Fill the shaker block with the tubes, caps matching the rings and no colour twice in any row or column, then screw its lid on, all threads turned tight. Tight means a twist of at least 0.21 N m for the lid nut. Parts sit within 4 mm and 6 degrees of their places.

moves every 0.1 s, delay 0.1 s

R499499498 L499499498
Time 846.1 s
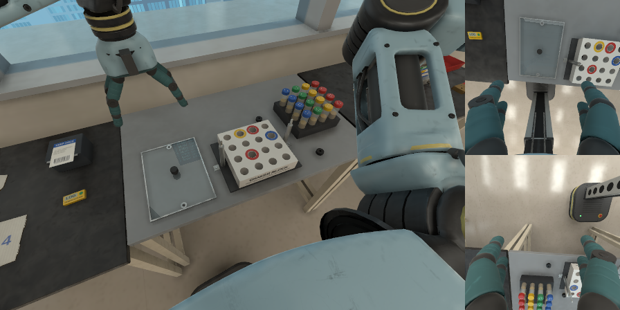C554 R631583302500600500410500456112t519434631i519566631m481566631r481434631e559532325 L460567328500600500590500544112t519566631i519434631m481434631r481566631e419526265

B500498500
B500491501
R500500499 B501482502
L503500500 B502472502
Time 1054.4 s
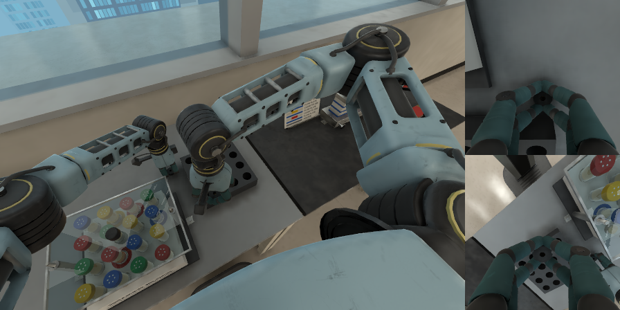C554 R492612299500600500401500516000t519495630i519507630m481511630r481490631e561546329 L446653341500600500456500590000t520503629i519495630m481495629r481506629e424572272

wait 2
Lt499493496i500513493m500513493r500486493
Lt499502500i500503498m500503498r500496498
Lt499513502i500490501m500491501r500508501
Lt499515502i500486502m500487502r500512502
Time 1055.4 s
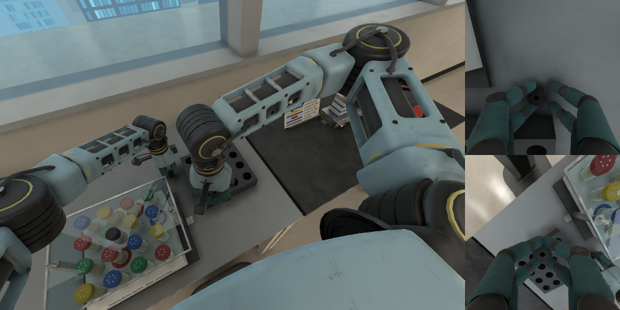C554 R492612299500600500401500516000t519495630i519507630m481511630r481490631e561546329 L446653341500600500456500590022t519520631i519481631m481481631r481519631e424572272

Li500497500r500499500
Li500499500m500499501
Li500501500
Li500502500m500501501
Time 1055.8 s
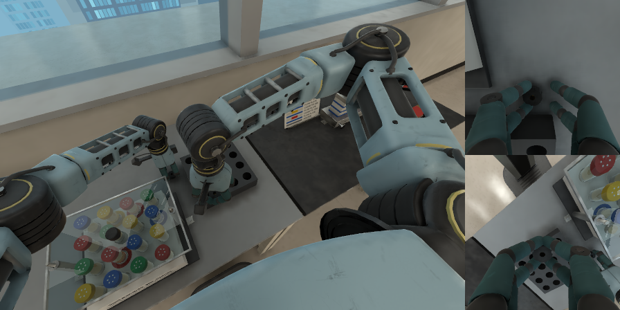C554 R492612299500600500401500516000t519495630i519507630m481511630r481490631e561546329 L446653341500600500456500590027t519519631i519476631m481476631r481519631e424572272

L500500499i500503500m500502500
L500501499i500503500m500503500
L500502499i500503500m500503500
L500503500i500503500m500503500
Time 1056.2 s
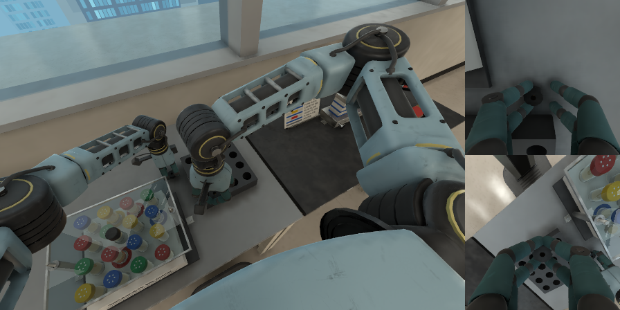C554 R492612299500600500401500516000t519495630i519507630m481511630r481490631e561546329 L446653341500600500456500590024t519519631i519478631m481478631r481519631e425572272

Li500503500m500503500
hold
Lm500502500
Li500501501
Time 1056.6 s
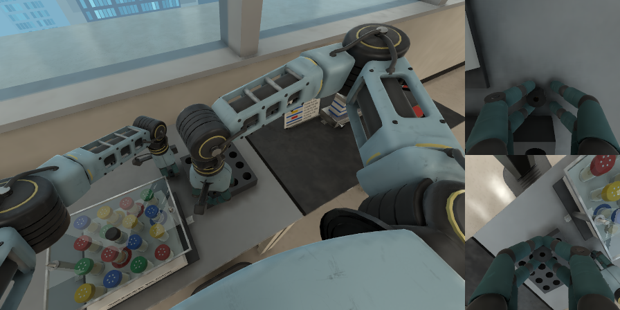C554 R491612299500600500401500516000t519495630i519507630m481511630r481490631e561546329 L446654342500600500456500590021t519519631i519482631m481481631r481519631e426573272

Li500500501
hold
Li500499500
Lm500499500
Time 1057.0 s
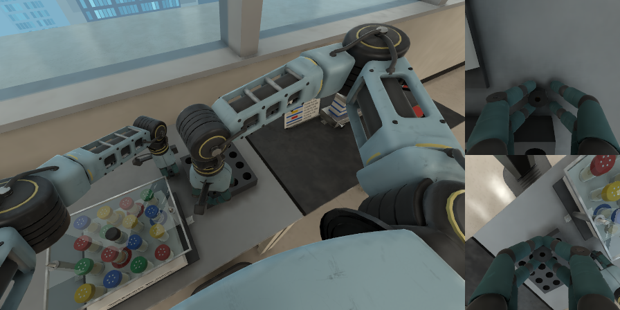C554 R492612299500600500401500516000t519495630i519507630m481511630r481490631e561546329 L446654342500600500456500590021t519519631i519482632m481482631r481519631e426573272

Lt500495500i500506500m500505500r500495500
hold
L500499498t500495500m500505500r500495500
Lt500495500i500506500m500505500r500495500
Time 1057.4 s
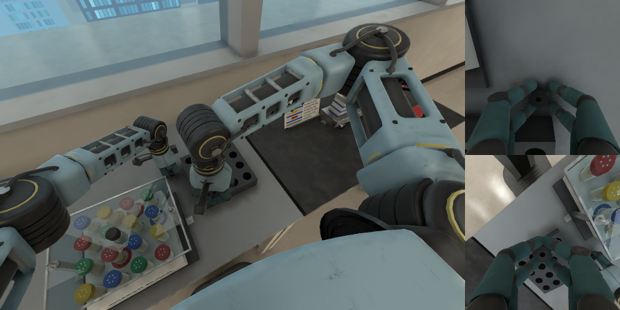C554 R492612299500600500401500516000t519495630i519507630m481511630r481490631e561546329 L446654342500600500456500590014t519516631i519485632m481485631r481516631e426573272

Lt500495500i500506500m500505500r500495500
Lt500495500i500506500m500505500r500495500
Lt500495500i500506500m500505500r500495500
Lt500495500i500505499m500506500r500494500
